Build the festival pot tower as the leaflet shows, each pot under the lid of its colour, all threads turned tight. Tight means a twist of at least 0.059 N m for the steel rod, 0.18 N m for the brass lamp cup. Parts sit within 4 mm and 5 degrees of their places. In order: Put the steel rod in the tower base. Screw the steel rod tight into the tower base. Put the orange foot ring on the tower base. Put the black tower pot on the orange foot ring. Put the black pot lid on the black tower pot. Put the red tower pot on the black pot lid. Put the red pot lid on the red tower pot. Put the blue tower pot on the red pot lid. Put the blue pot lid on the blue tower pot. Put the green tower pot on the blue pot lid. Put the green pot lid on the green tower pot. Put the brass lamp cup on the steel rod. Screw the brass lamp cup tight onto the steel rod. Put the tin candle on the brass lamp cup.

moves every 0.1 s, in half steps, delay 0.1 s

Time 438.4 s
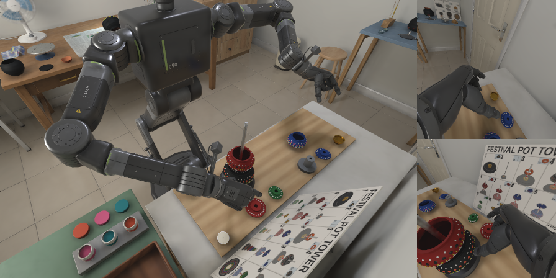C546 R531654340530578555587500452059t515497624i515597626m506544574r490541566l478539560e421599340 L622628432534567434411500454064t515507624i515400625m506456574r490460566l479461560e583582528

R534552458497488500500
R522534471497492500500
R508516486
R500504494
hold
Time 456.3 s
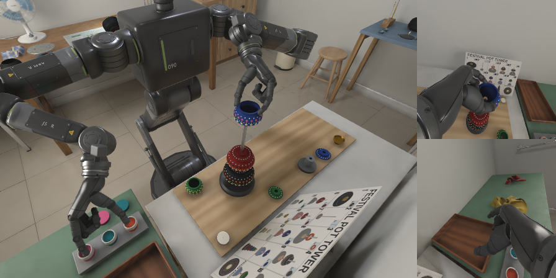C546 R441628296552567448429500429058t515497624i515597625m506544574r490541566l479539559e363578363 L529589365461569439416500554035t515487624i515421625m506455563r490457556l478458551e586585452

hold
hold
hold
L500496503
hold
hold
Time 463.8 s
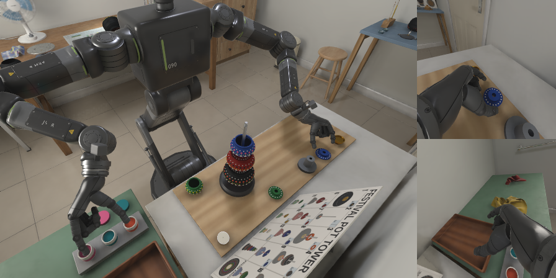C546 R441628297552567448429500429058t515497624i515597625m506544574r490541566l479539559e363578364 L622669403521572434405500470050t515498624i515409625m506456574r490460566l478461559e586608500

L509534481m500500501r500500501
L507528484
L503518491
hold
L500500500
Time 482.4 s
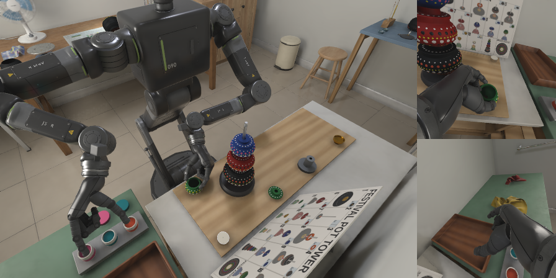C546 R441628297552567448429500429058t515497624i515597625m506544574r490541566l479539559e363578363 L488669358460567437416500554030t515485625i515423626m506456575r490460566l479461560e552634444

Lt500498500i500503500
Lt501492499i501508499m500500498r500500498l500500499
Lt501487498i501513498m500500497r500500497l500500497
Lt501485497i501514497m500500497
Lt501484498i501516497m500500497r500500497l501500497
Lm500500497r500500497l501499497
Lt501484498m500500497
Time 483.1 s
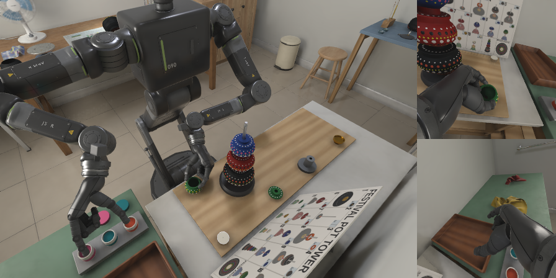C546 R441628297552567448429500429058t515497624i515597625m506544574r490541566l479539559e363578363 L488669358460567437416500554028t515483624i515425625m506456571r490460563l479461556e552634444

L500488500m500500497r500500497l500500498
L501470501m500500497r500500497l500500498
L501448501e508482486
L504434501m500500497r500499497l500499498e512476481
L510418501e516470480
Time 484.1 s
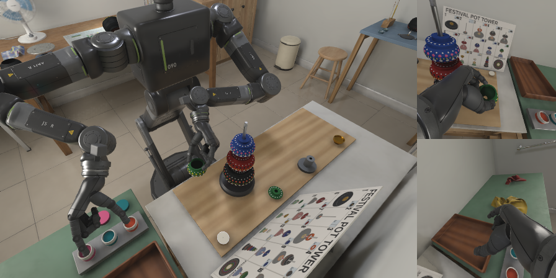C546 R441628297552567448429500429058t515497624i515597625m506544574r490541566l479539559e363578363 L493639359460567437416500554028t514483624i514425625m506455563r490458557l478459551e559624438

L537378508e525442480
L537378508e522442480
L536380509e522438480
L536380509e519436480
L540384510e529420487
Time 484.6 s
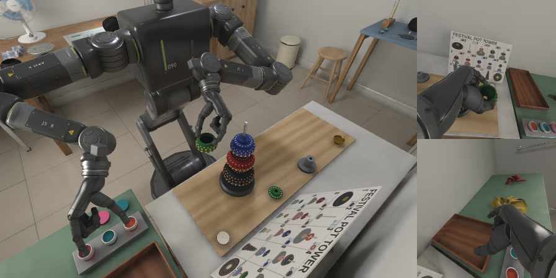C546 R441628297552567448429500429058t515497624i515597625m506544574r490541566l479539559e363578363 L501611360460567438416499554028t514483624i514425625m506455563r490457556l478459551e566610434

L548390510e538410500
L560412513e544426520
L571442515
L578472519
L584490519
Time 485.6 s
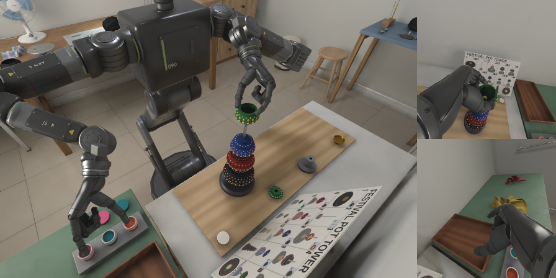C546 R442628297552567448429500429058t515497624i515597625m506544574r490541566l479539559e363578363 L529590366459567438416499554028t514483624i514425625m506455563r490457556l478459551e583596451

hold
hold
hold
L503500500
L501504499
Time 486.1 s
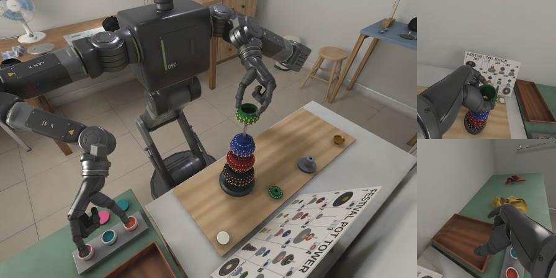C546 R441628297552567448429500429058t515497624i515597625m506544574r490541566l479539559e363578363 L529590366460567438416499554028t514483624i514425625m506455563r490457556l478459551e583596451

L501508499e501498501
L501508501
L503508503
L500508503
L500510503
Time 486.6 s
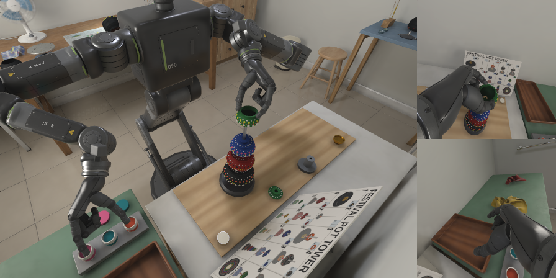C546 R441628297552567448429500429058t515497624i515597625m506544574r490541566l479539559e363578363 L529593365460567437416499554028t514483624i514425625m506455563r490457556l478459551e584596452

L501508501
L501506501
hold
hold
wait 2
L501512501
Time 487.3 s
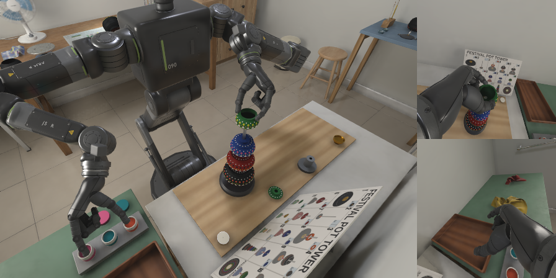C546 R441628297552567448429500429058t515497624i515597625m506544574r490541566l479539559e363578363 L529594365460567438416499554028t514483624i514425625m506455563r490457556l478459551e583598452

L501528501
L502546504
L502550504
L502546504
L501536501
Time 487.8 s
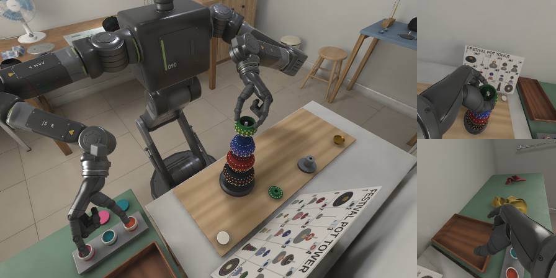C546 R441628297552567448429500429058t515497624i515597625m506544574r490541566l479539559e363578363 L529603365460567438416499554028t514483624i514425625m506455563r490457556l478459551e583603455

L501524501
L501518501e500504506
hold
L501502501
hold
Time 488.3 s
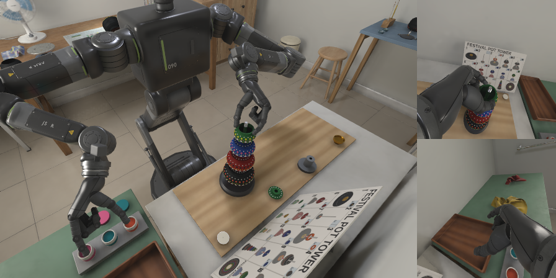C546 R441628297552567448429500429058t515497624i515597625m506544574r490541566l479539559e363578363 L529608365460567437416499554028t514483624i514425625m506455563r490457556l478459551e583606457

hold
L501500501500502500500t501492499i501508499
Lt500501500i500501500
L503498503i500499500
Lt500501500i500498500
L500496503t500501500i500498500
L502494504t500502500i500497500
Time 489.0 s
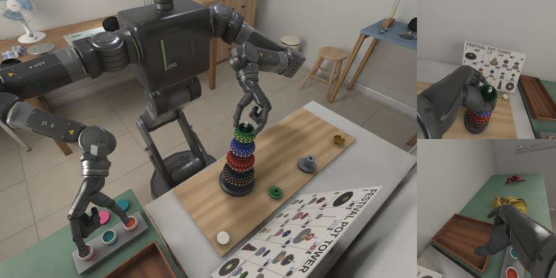C546 R441628297552567448429500429058t515497624i515597625m506544574r490541566l479539559e363578363 L529608365459567438416499555031t514485624i514423626m506455563r490457556l478459551e583606458

L509488514t500508500i500492500m500501504r500502503l500500502
L519484529500498500500t500509500i500490500m500501507r500503504l500501503
L532476544t501507500m500502507r500502506l501502506
L541474550500496500500i501497500m500500506r500501503l501502505
L548488537501492499500m500500504r500500502l500500503
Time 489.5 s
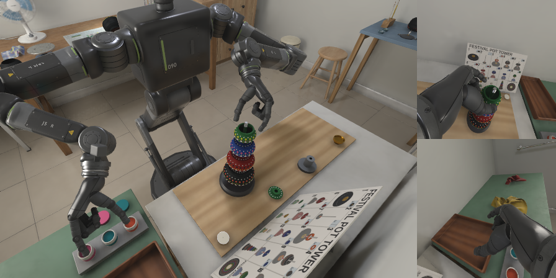C546 R441628296552567448429500429058t515497624i515597625m506544574r490541566l479539559e363578363 L532606370460567437416500554044t514493624i514413626m506457569r490460560l478460554e585604462

L553512514503488497500m500499503r500500502l500500502
L559540484504482498500l500500502e502506518
L566560466504478498500m500500501r500500502
L568576457504476498500m500500501r500500502
L564584459504476498500r500500502
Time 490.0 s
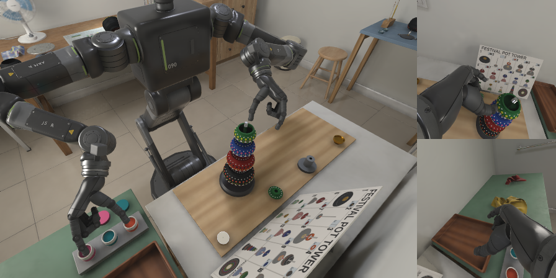C546 R441628297552567448429500429058t515497624i515597625m506544574r490541566l479539559e363578364 L546610371468569435410500544045t515495624i515413626m506456574r490460564l478461559e587604469

L557594463504478498500r500500502
L549600469501482499500e482540499
L538608478501486499500e480540506
L529610484501490499500e479542508
L522612488501492499500e475544506
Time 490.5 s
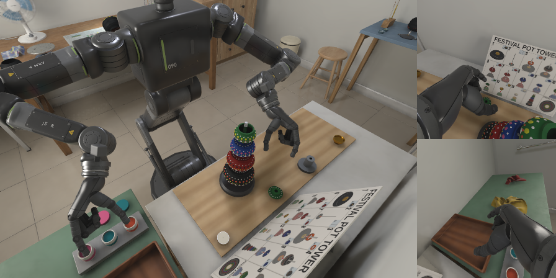C546 R441628296552567448429500429058t515497624i515597625m506544574r490541566l479539559e363578364 L559633362479571433404500529045t515495624i515413626m506456574r490460566l478461559e583614469

L520614491501492499500e473546505
L517606491500492500500e473540502
L515594493500494500500e476536499
L511572494500496500500e480526498
L508550497
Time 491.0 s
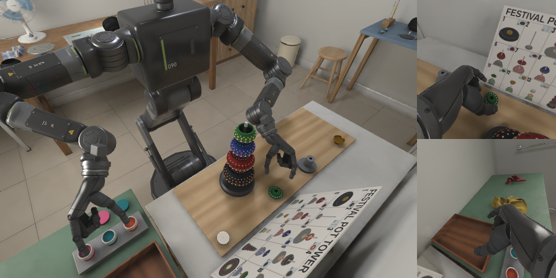C546 R441628296552567448429500429058t515497624i515597625m506544574r490541566l479539559e363578363 L564661359484572433403500523045t515495624i515413626m506456574r490460566l478461559e576625470

L506524500500498500500
hold
hold
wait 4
L500498500
hold
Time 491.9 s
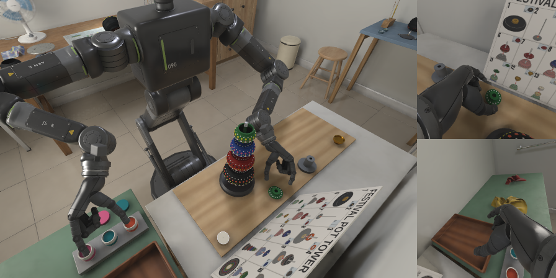C546 R441628297552567448429500429058t515497624i515597625m506544574r490541566l479539559e363578363 L564666358485572433402500522045t515495624i515413626m506456574r490460566l478461559e575626470

hold
hold
L500514494t500498500i500501500
L497528486t500495500i500503500m500500499
L494540480t500499500i500501500m500501500
L494538480t500496500i500504500m500500499
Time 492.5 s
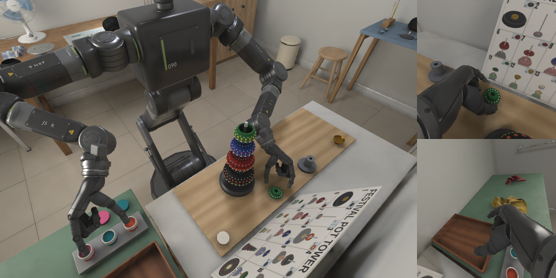C546 R441628297552567448429500429058t515497624i515597625m506544574r490541566l479539559e363578363 L564671356485572433402500522041t515492624i515414626m506456574r490460566l478461559e573628467

L497536483t500501500i500499500m500500501
L498528484t500501500e488508483
L500518492e494504489
Le497500494
hold
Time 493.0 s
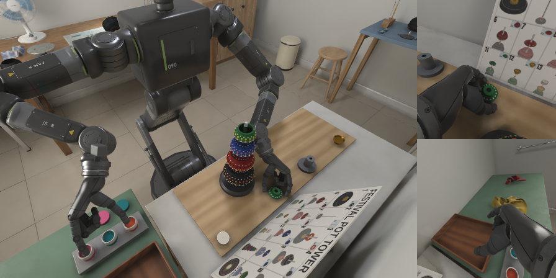C546 R441628297552567448429500429058t515497624i515597625m506544574r490541566l479539559e363578363 L563677352485572433402500522042t515492624i515414626m506457575r490460566l478461559e570630464

hold
hold
L500498503499500501500t500495500i500504500
L500500503
hold
Lt500496500i500504500
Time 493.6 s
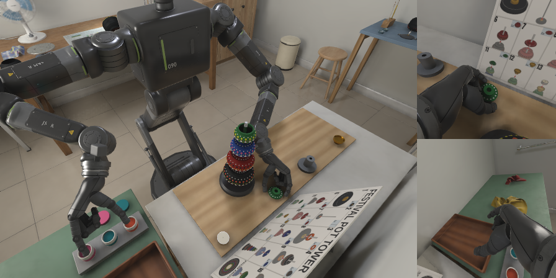C546 R441628297552567448429500429058t515497624i515597625m506544574r490541566l479539559e363578363 L563677353484572432402500522038t515489624i515416626m506456575r490460566l478461559e570630465

Li499504500
Lt499497500i499504500
Lt499497500i499505500
Lt500496500i500505500
L501500501500498500500t500499500i500501500
Lt500495499i500505499m500500498r500500499
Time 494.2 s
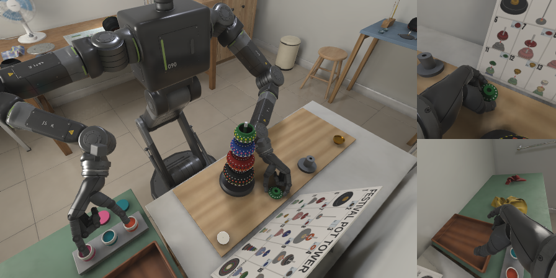C546 R441628297552567448429500429058t515497624i515597625m506544574r490541566l479539559e363578363 L563677353485572432402500522032t515485625i515420626m506456575r490460566l478461559e570630465

Lt500493499i501507499m500500497r500500497l501500497
Lt500492499i501508499m500500497
Lm500500497r500500497
Lm500500497r500500497l500500498
L501496501m500500497l500500498
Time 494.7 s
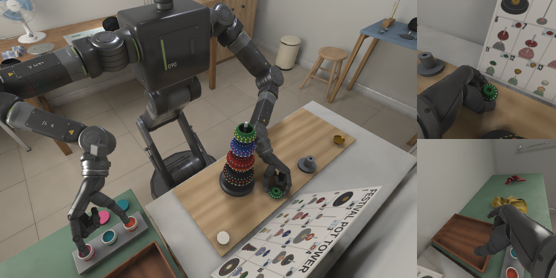C546 R441628297552567448429500429058t515497624i515597625m506544574r490541566l479539559e363578363 L563677353485572432402500521031t516484624i515421625m506456571r490460563l479461556e569630465

L501480501m500500497r500500497l500499498
L501458501
L501438499499502499500m500500497r500499498l500499498e521476498
L500426497500504500500
L500412492500510500500
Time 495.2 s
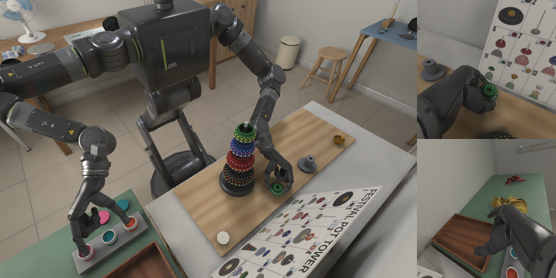C546 R441628297552567448429500429058t515497624i515597625m506544574r490541566l479539559e363578363 L563669352485572432402500522031t515484624i515421625m506456566r490459559l479459553e571628465

L498400484500514500500m500499498r500499499l500499499
L498386479500520500500e534444485
L495382479500522500500e536436482
L493376485500522500500e535434484
L484378493500520500500e529438487
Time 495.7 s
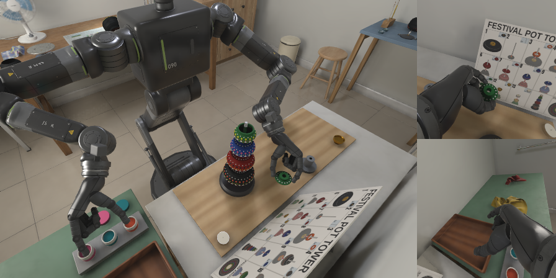C546 R441628296552567448429500429058t515497624i515597625m506544574r490541566l479539559e363578363 L562644348476572435406500535031t515484624i515421625m506455564r490458558l478458552e579617462

L479376505500518500500e525440491
L474378516500514500500e522442494
L467382529499512501500t502493499i500507499r499499499e520446497
L461386538500510500500e518446495
L456394544500508500500e515452495
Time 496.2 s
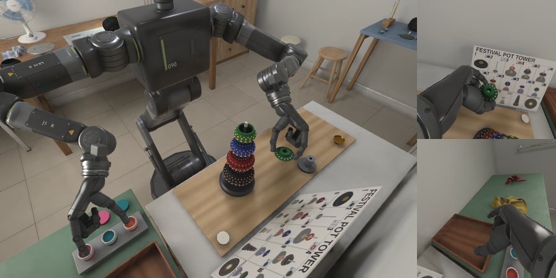C546 R441628296552567448429500429058t515497624i515597625m506544574r490541566l479539559e363578363 L555615351468572438411500546031t515484624i515422625m506455564r490458558l478458552e585603460

L450404544500508500500e510456490
L440428542500508500500e502464483
L433454538500506500500
L426480534501506501500
L427494530500506503500
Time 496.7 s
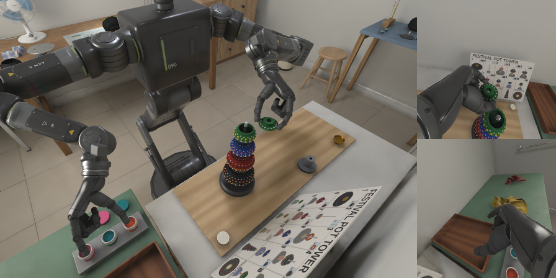C546 R441628297552567448429500429058t515497624i515597625m506544574r490541566l479539559e363578363 L541598361465572440414501551031t516484624i515422625m506455564r490458557l478458552e587594457

L437500526
L454502520500504500500
L475500512
L492500506
Lt500492500
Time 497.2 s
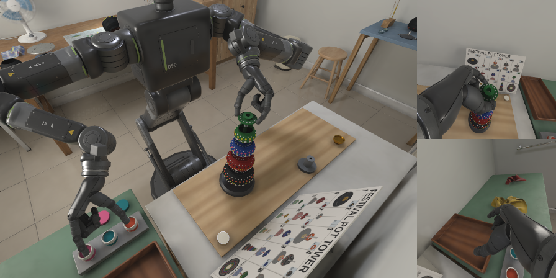C546 R441628297552567448429500429058t515497624i515597625m506544574r490541566l479539559e363578363 L529598366463572441416500554031t516484624i515422625m506455564r490458557l478458552e584595452

hold
hold
L500500503
L500504503t500494499i501507500
L500508503t499495499i500505500
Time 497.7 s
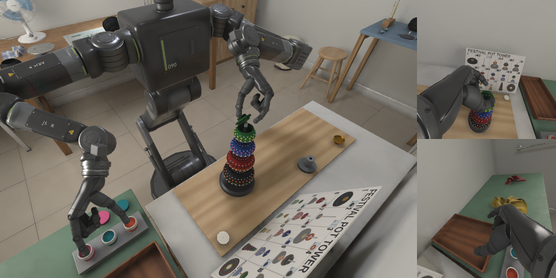C546 R441628297552567448429500429058t515497624i515597625m506544574r490541566l479539559e363578363 L529598366462572441416500554021t516477624i515428624m506455564r490458557l478458552e584595452

L501508501t499498501i500501501m500501510r501502509l501503508
Lt499499501i499502501
Lt500498501i500503501
Lt500495500i500505500l500500502
Lt500495500i500506500
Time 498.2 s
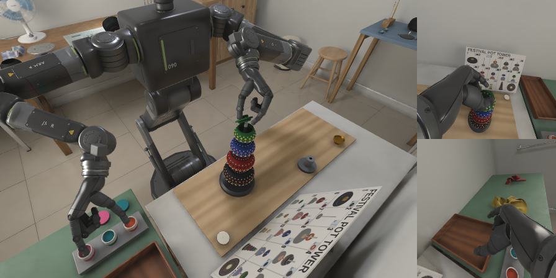C546 R441628297552567448429500429058t515497624i515597625m506544574r490541566l479539559e363578363 L529599366462572441416500554013t515473625i515434626m506456574r491460566l479461560e584596452

Lt499500500i500506500
Li500506500
Li500506500
Li501506500
Li501506500
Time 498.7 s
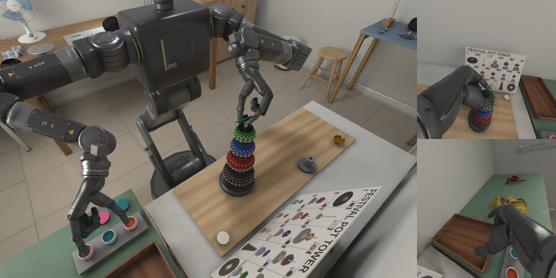C546 R441628297552567448429500429058t515497624i515597625m506544574r490541566l479539559e363578363 L529599366462572441416500554009t515473625i516442626m506456574r491460566l479461560e584596452

Li501507500
Lt500495499i500504499
Lt500491498i501506497m500500498r500500497l500499498
Lm500500497l501500497
Lt500491499i500503499m500500497l501500497
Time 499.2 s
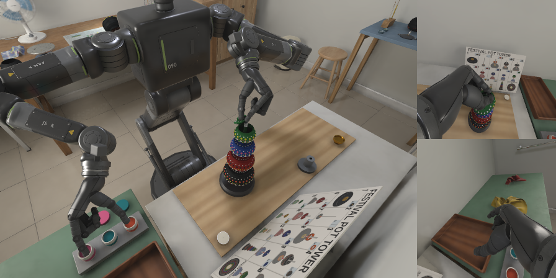C546 R441628297552567448429500429058t515497624i515597625m506544574r490541566l479539559e363578363 L529599366462572441416500554000t515467623i518454624m506456572r491459564l479461558e584596452

Lt500493499i500501499m500500497r499500497l501500497
Lt500492499i500502499m500500497
Lt501492499m500500497r500500497l500500498
Lt501492498m500500497r500500497l500500498
Lt501491498m500500497l500499498
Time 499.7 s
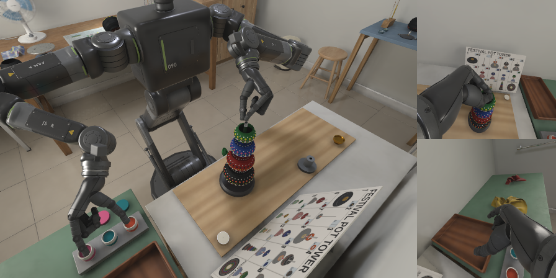C546 R441628297552567448429500429058t515497624i515597625m506544574r490541566l479539559e363578363 L529599366462572441416500554000t515465624i518454624m506456568r490460561l479461555e584596452

Lt501494499i500499500r500499498
Lr500498500
Lm500500501r500499501l500500501
Lm500500502
Lt500495498i500499500
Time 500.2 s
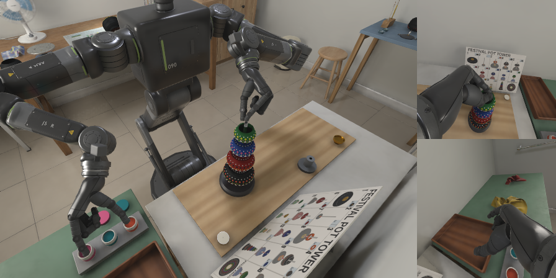C546 R441628297552567448429500429058t515497624i515597625m506544574r490541566l479539559e363578363 L529599366462572441416500554000t515464625i518453624m506456566r490458559l479460554e584596452

Lm500500502r500500501l500500501
hold
hold
L509488517t501498499i500496501
L521476533t500511501i498482504m500500502r500500502l501500502
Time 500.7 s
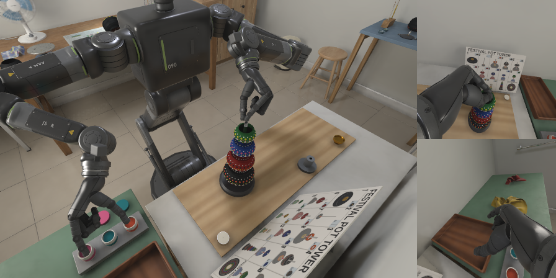C546 R441628297552567448429500429058t515497624i515597625m506544574r490541566l479539559e363578363 L529599366462572441416500554000t514464624i518453624m506456569r490459561l478460555e584596452

L534460554t500526501i498466503m500500505r500500503l501501504
L541450564t500530500i498465501m500500505
L544440570i499475499r500500502
L541436567i499486498r500500502l500500501e526458563
L532444553l500500501
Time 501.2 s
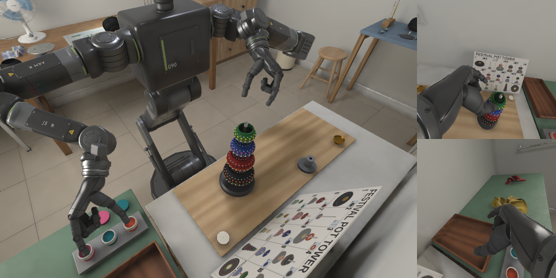C546 R442628297552567448429500429058t515497624i515597625m506544574r490541566l479539559e363578363 L537589379462572441416500554042t515493624i515416627m506456574r490459564l479461559e589591463

L522458535t500501500r500501501
L510478518
Lt500499500i500501499r500501501
hold
hold
hold
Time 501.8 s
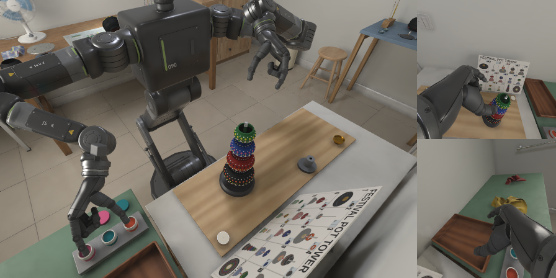C546 R441628297552567448429500429058t515497624i515597625m506544574r490541566l479539559e363578364 L541582385462572441416500554045t515495624i515413625m506456574r490460566l479461560e592585470

hold
hold
L504500501
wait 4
B495500500
B486500500
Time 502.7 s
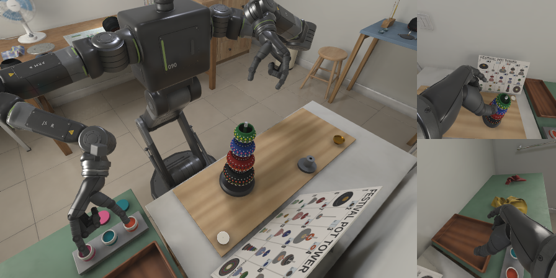C546 R441628297552567448429500429058t515497624i515597625m506544574r490541566l479539559e363578364 L541582385462572441416500554045t515495624i515413625m506456574r490460566l479461560e592586471

B476500500
B466500500
B457500499
B449500499
B443500499
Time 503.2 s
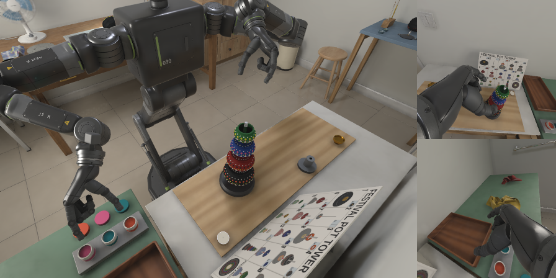C546 R433628307552567448429500429058t515497624i515597625m506544574r490541566l479539559e354578375 L533582395462572441416500554045t515495624i515413625m506456574r490460566l479461560e584585481

B439500500
B436500500
B434500499
B434500499
B436500499
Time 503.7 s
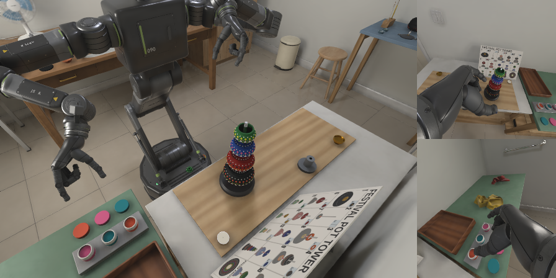C546 R414628332552567448429500430058t515497624i515597625m506544574r490541566l479539559e335578400 L514582420462572442416500554045t515495624i515413625m506456574r490460566l479461560e565586506

B440500500
B447500499
B452500500
B460500500
B470500500
